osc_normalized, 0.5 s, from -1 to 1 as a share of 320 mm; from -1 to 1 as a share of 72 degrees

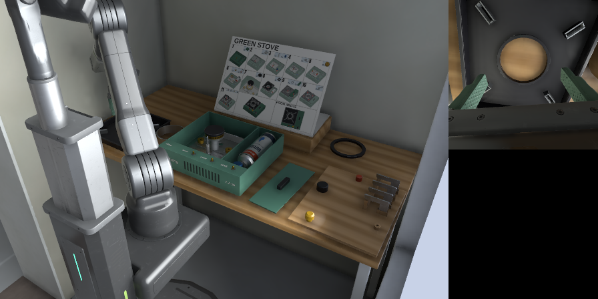R 406 421 78, 0 0 -100, 22 -98 0, 110. Base. Camera -581 -654 829, 71 45 -55, 53 -85 -1

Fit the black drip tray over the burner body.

[0.000, 0.001, -0.162, 0.000, 0.000, 0.000, -0.99, 0.000, 0.000, 0.000]
